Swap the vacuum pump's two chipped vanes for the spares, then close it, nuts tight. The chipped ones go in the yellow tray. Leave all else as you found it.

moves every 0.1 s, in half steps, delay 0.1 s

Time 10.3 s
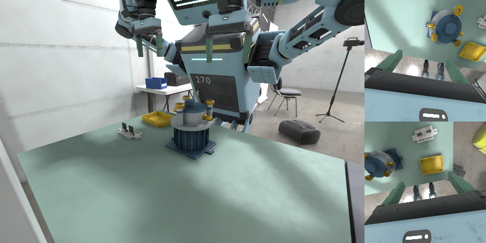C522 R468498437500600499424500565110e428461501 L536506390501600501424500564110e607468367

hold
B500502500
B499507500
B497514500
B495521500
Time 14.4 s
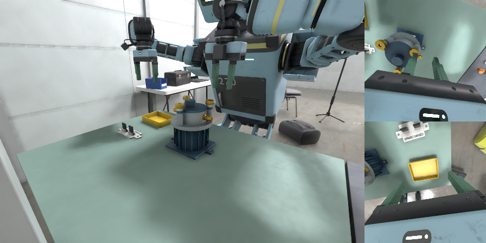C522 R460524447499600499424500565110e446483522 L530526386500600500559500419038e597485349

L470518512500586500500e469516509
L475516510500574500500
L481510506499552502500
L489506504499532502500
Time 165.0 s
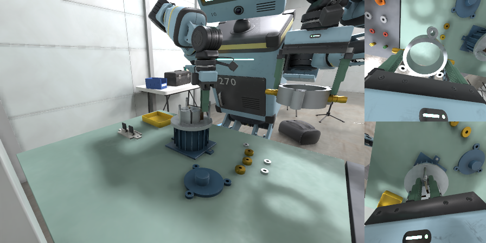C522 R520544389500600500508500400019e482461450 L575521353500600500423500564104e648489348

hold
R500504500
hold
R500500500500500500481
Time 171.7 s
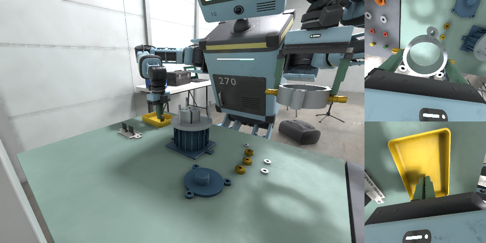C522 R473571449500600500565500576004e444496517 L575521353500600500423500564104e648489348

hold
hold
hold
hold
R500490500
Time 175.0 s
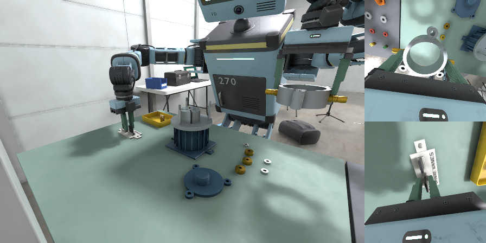C522 R444570413500600501565499576018e446498488 L575521353500600500423500564104e648489348

R500500500
R500500500497500501482
hold
R500500500500502500500
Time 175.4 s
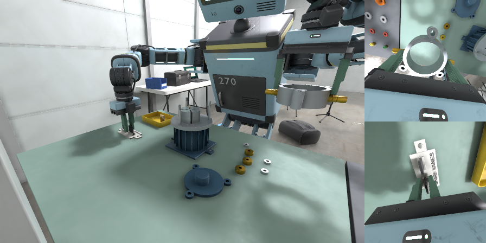C522 R444570413500600499565501576005e446498488 L575521353500600500423500564104e648489348

hold
R502500501
hold
hold
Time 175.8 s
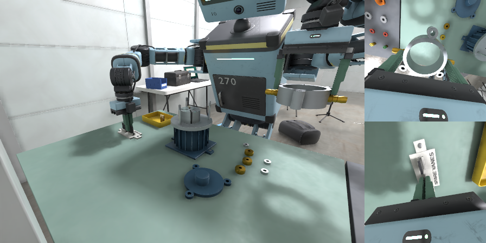C522 R444570413500600500565500576004e446498488 L575521353500600500423500564104e648489348

hold
R500488500
R500472500
R501452498
R503440499500504500500
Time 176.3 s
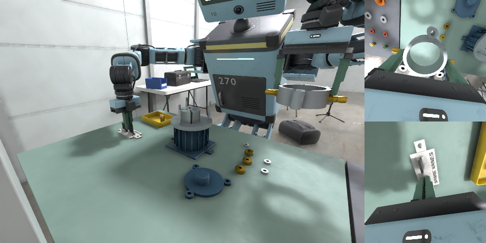C522 R444566413500600500565500576004e446496489 L575521353500600500423500564104e648489348

R508432497500512500500e503462499
R514426494500524500500
R529416487502546501500
R542408483502564501500
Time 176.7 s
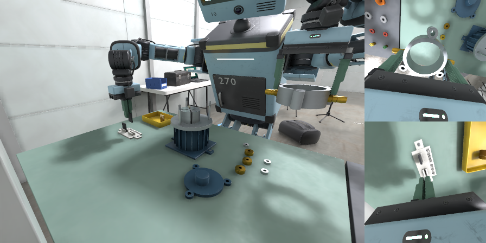C522 R447551412500600500575500566004e447487488 L575521353500600500423500564104e648489348

R550406480500574500500
R555412480500576500500
R562424479500578500500e521448475
R572438476500578500500
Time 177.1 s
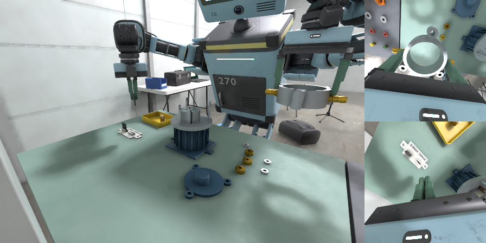C522 R460530408500600500600500510004e451477484 L575521353500600500423500564104e648489348

R582454474500578500500
R590470471500576500500
R598482469500578500500
R603492469500578500500e541464449
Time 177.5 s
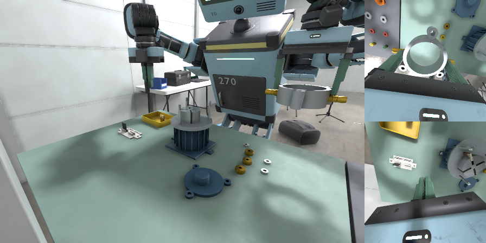C522 R476523402500600500592500461004e457469475 L575521353500600500423500564104e648489348

R606496468500578500500
R607498469500578500500
R608498467500578500500
R604498467500576500500
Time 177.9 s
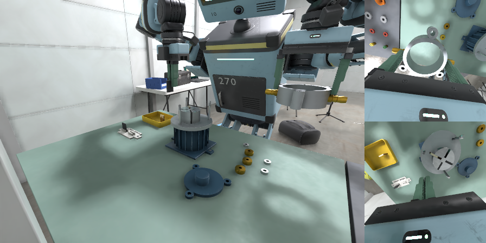C522 R499522396500600500555500417004e468462463 L575521353500600500423500564104e648489348

R590504471500566500500
R571510479500552500500e549480464
R547518487498534499500
R526526493498520499500
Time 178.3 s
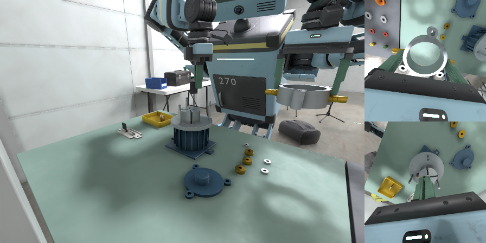C522 R517524390500600501514501401004e479458455 L575521353500600500423500564104e648489348

R513534497
R504538500500504500500
R502536501
R500530500
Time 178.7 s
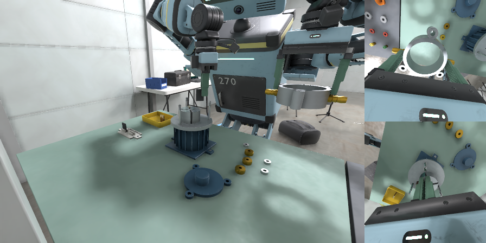C522 R520531389500600500507500400004e479461452 L575521353500600500423500564104e648489348

R500516500
hold
hold
hold
hold
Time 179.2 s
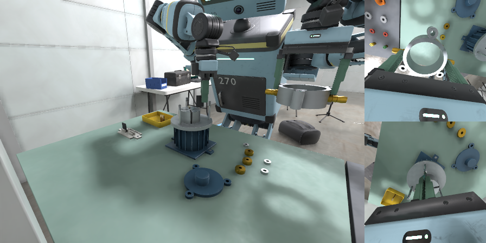C522 R520534389500600500507500400004e479462452 L575521353500600500423500564104e648489348

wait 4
R500502500
R500506500
R499510502
R499512502
R500510500
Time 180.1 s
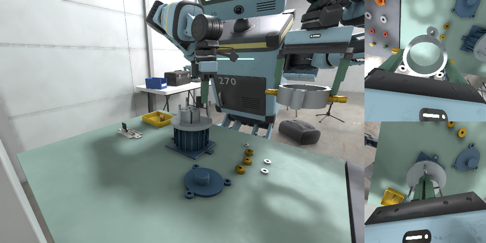C522 R520536389500600500507500400004e478463452 L575521353500600500423500564104e648489348

R500510500
R500510500
R502510501
R502510501
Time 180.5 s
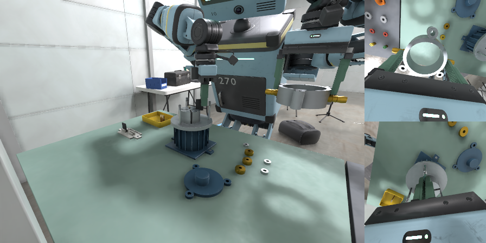C522 R520538389500600500507500400004e478464451 L575521353500600500423500564104e648489348

R500512500
R500512500
R500510500
R500510500
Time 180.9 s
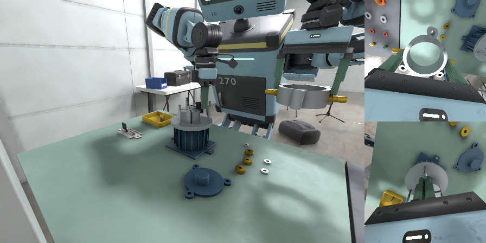C522 R520540389500600500507500400004e478465450 L575521353500600500423500564104e648489348

R500512500
R500512500
R500510500
R500510500
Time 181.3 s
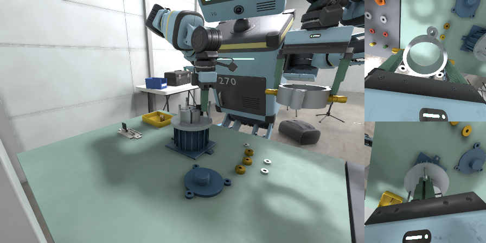C522 R520543389500600500507500400004e478466450 L575521353500600500423500564104e648489348

R500510500
R500510500
R500510500
R500512500
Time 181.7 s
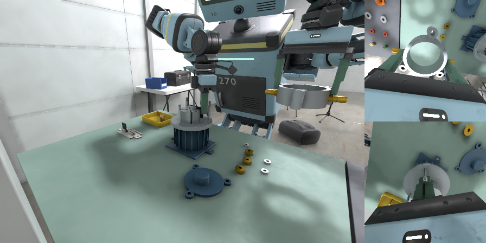C522 R520545389500600500507500400004e478467449 L575521353500600500423500564104e648489348

R500510500
R500508500
R500500500
hold
hold
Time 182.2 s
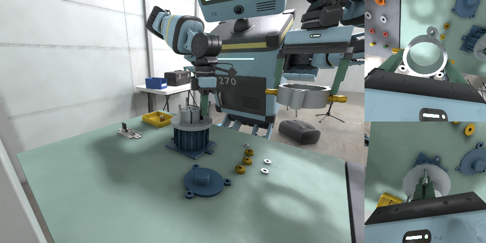C522 R520546389500600500507500400004e478467449 L575521353500600500423500564104e648489348

hold
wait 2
R500500500500500500514
hold
hold
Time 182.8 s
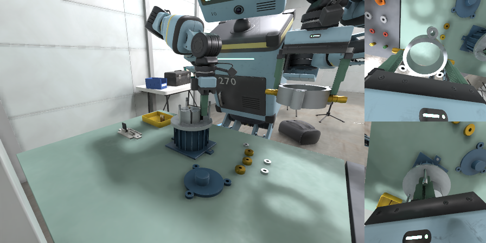C522 R520546389500600500507500400018e478467449 L575521353500600500423500564104e648489348

hold
R500496500
R500486500
R500468500
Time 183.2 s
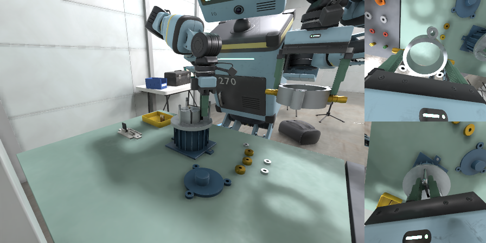C522 R520545389500600500507500400018e478467449 L575521353500600500423500564104e648489348

R499444502
R499430502500494500500
R496426504500482500500
R489440508500466500500
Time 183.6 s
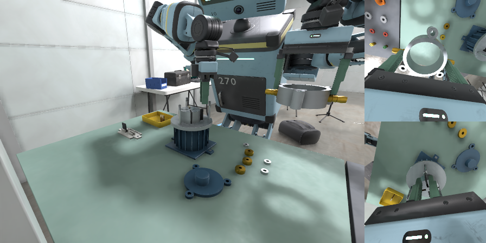C522 R519529390500600500517500401018e478462453 L575521353500600500423500564104e648489348

R482466513500440500500
R477488520500420500500
R476498521501412498500
R476500521501410498500
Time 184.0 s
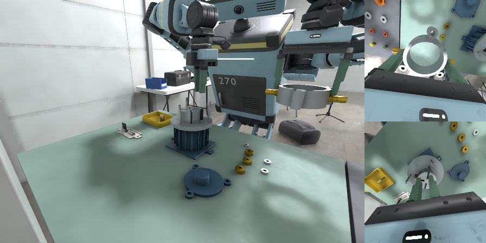C522 R515526393500600500562500422018e472464457 L575521353500600500423500564104e648489348

R475500523500410500500e471516521
R475500523500410500500
R476500521500410500500
R478506518500420500500
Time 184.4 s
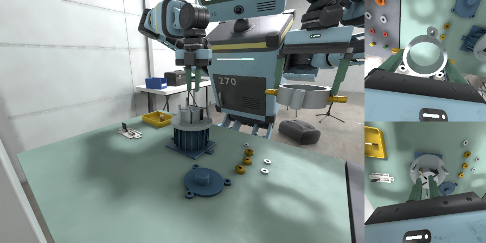C522 R510526398500600500597500477018e466468461 L575521353500600500423500564104e648489348

R484516514500442500500
R491524509500464500500
R496524503500484500500
R499520502
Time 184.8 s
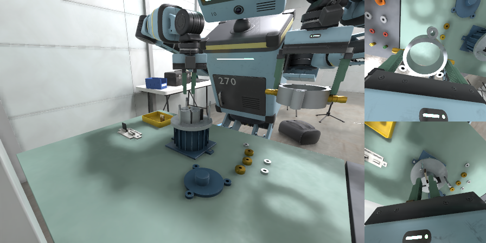C522 R507531400500600500600500508018e463472463 L575521353500600500423500564104e648489348

R500510500500500500500
hold
hold
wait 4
R499510502
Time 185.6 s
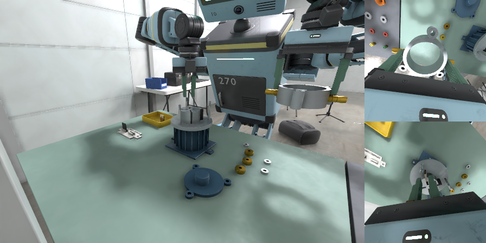C522 R507532400500600500600500508018e463473463 L575521353500600500423500564104e648489348

R499522502
R499534502
R501540503
R501540503e497514496
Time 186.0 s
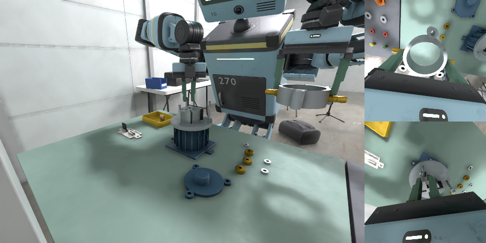C522 R507540400500600500600500508018e462476462 L575521353500600500423500564104e648489348

R499536502e496514498
R500530500e496514498
R500524500e499508497
hold
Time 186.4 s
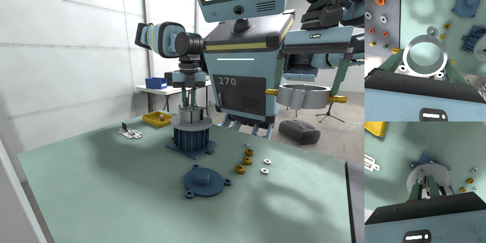C522 R507546400500600500600500508018e461479461 L575521353500600500423500564104e648489348

R500504500
hold
R500500500500498500482
hold
hold
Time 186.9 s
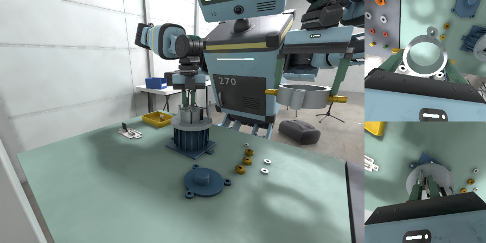C522 R507546400500600500600500509005e462479461 L575521353500600500423500564104e648489348

hold
hold
hold
R500488500
R500476500
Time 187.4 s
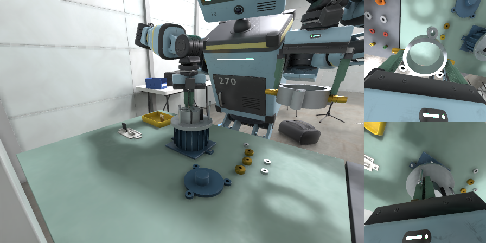C522 R507544400500600500600500509004e462478461 L575521353500600500423500564104e648489348

R500460500
R500450500
R500446500
R499448502
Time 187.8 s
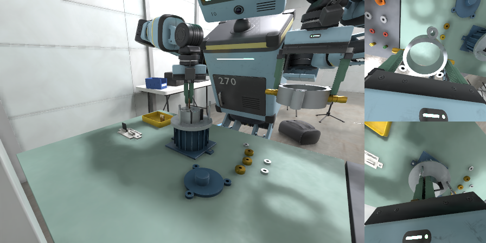C522 R507535400500600500600500509004e462474462 L575521353500600500423500564104e648489348

R499448502
R496452503
R491458509501498498500
R483468521501494498500
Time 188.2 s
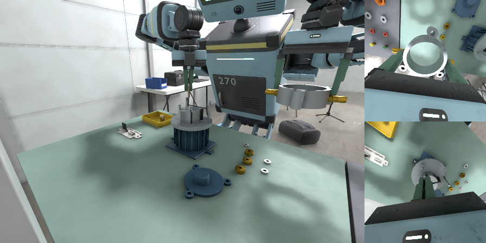C522 R505524402500600500600500510004e462470465 L575521353500600500423500564104e648489348

R469478540500486500500
R453488562500480500500e463496569
R442496576500476500500
R436500582500474500500
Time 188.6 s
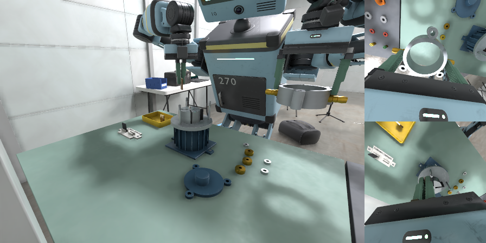C522 R495522415500600499597500525004e455470478 L575521353500600500423500564104e648489348

R433502585500472500500
R434504588503472499500
R435506586503472499500
R436508582500472500500e483526601
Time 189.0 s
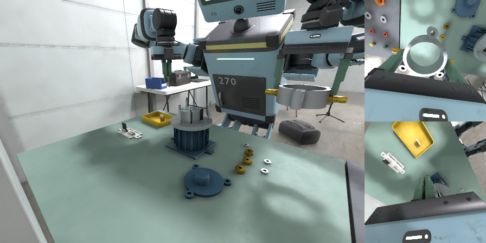C522 R481523434500600500589500545004e448476500 L575521353500600500423500564104e648489348

R441520578500472500500e490528596
R446536572502472501500
R453554566502472501500
R459568560500472500500
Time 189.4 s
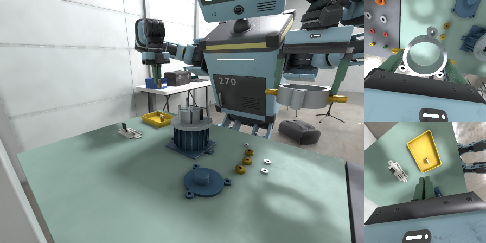C522 R470532449500600500578500563004e446484520 L575521353500600500423500564104e648489348

R463578555500474500500
R469584549500474500500
R477584538500480500500
R486574524500486500500e505522530
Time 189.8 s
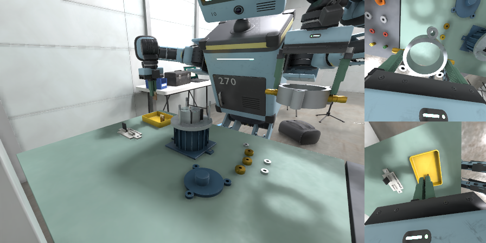C522 R464548457500600500567500574004e447494532 L575521353500600500423500564104e648489348

R492554512
R498534504
R499516502500500500500
R499504502
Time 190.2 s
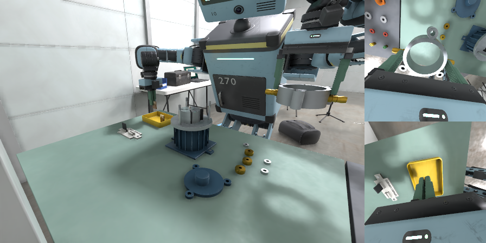C522 R463556459500600500565500576004e448496534 L575521353500600500423500564104e648489348

hold
hold
hold
R500512500
R500528500
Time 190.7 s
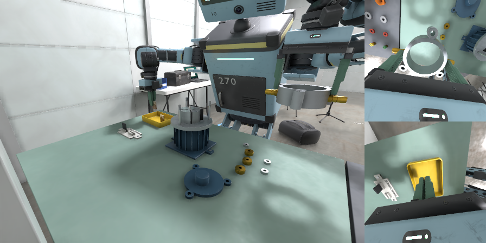C522 R462557459500600500565500576004e448496534 L575521353500600500423500564104e648489348

R500546500
R500556500
R500548500
R499534502
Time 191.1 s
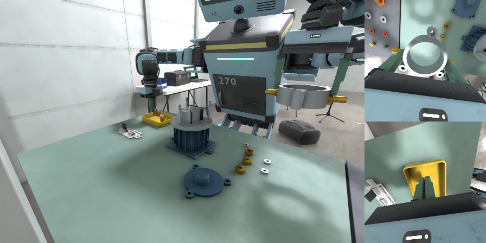C522 R462568459500600500565500576004e447499533 L575521353500600500423500564104e648489348

R499524502
R502520501
R502512501
hold
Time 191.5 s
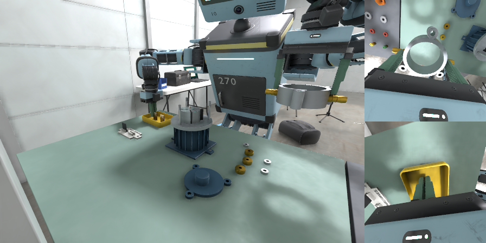C522 R462571459500600500565500576004e447501533 L575521353500600500423500564104e648489348

hold
hold
hold
R500500500
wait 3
R500500500500500500514
hold
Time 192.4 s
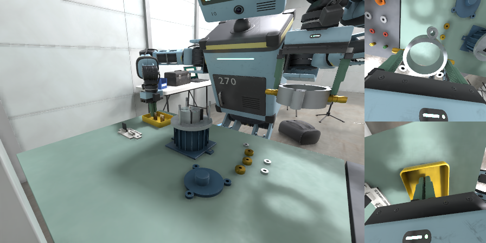C522 R462571459500600500565500576011e447501533 L575521353500600500423500564104e648489348

hold
hold
R499496502
R499486502
R498472499
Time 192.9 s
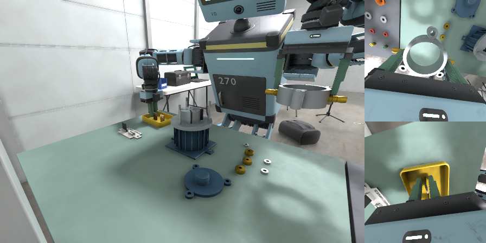C522 R462571459500600500565500576018e447500533 L575521353500600500423500564104e648489348

R496450494
R486442479500500500506
R470458458
R454480436
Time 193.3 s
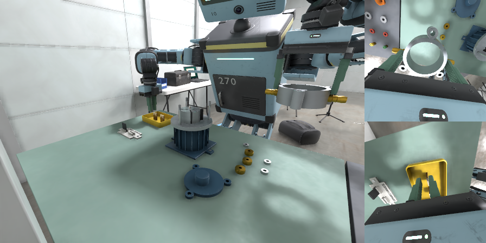C522 R459560454500600500565500576024e446498530 L575521353500600500423500564104e648489348

R441494421e485488428
R435502416e487490418
R432504412499500502500e491498415
R436504414e496502420
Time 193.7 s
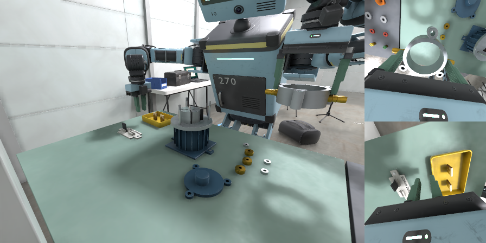C522 R447559439501600501565499576024e444496513 L575521353500600500423500564104e648489348

R443502422e500500420
R452502436
R468504457
R480504477
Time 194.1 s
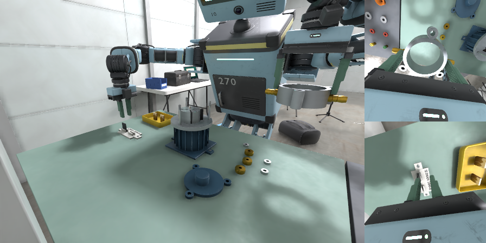C522 R436560423501600500565499576024e444497499 L575521353500600500423500564104e648489348

hold
hold
hold
R500500500
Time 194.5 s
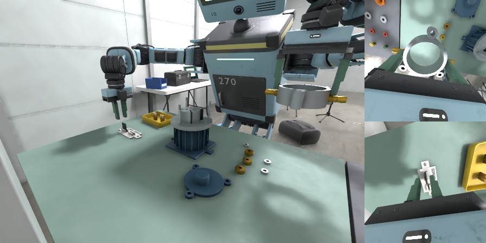C522 R435560422500600500565500576024e444497498 L575521353500600500423500564104e648489348

hold
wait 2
R500512500500500500494
R499524502
R499536502
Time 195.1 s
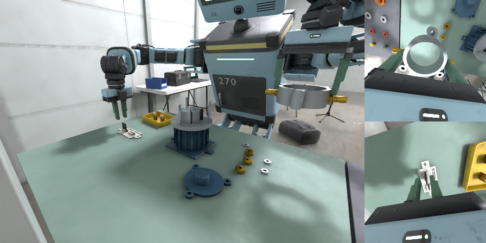C522 R434562422500600500565500576018e444498497 L575521353500600500423500564104e648489348

R500540500
R500536500
R500526500
R500514500
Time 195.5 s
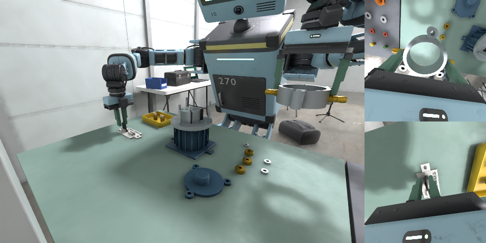C522 R434570421500600500565500576018e444501497 L575521353500600500423500564104e648489348

hold
hold
R500500500500500500482
hold
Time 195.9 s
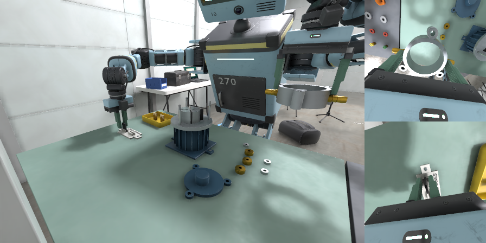C522 R434570421500600500565500576013e444501497 L575521353500600500423500564104e648489348

hold
hold
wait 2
R500488500
R500474500
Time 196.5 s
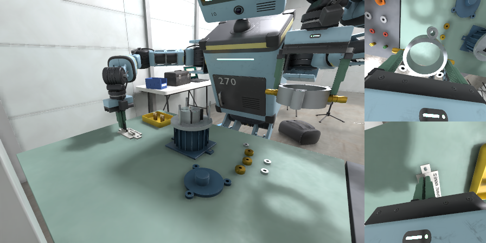C522 R434570421500600500565500576004e444501497 L575521353500600500423500564104e648489348

R500454500
R502440501
R505432498500504500500e501466503
R513430493502508501500
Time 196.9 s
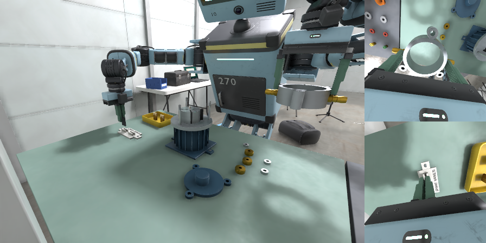C522 R435559421500600500565500576004e444496498 L575521353500600500423500564104e648489348

R527420487502516501500
R540412482500522500500
R547406481500524500500
R550410480500524500500
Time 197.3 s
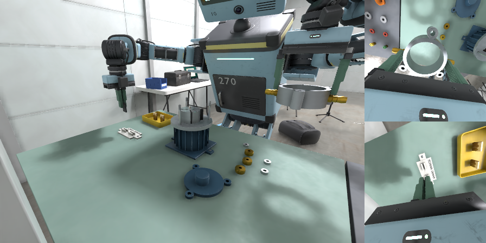C522 R443539418500600500576500565004e445488495 L575521353500600500423500564104e648489348

R558422478500526500500e513456475
R568436476501526498500e515456470
R578452474501526498500e515466470
R586466476500526500500
